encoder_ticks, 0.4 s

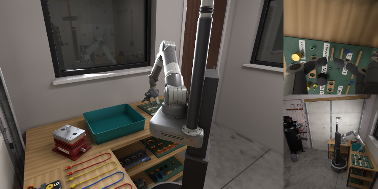R joints 66 48 11 94 -25 46 -31, 369 -497 92, -1 0 -100, 87 -49 -1, 17, tips 0 -22 158, 30 123 158, 0 19 160, -30 124 157. Torso joints 834. Base. Camera -109 867 753, 37 -86 -35, -92 -40 0
2799,2595,2171,3118,1762,2571,1692,17,0,-22,158,30,123,158,0,19,160,-30,124,157,834,0,0,2048

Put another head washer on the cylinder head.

2829,2643,2170,3053,1760,2584,1681,17,0,-22,158,30,125,156,0,19,160,-30,124,157,834,0,0,2048
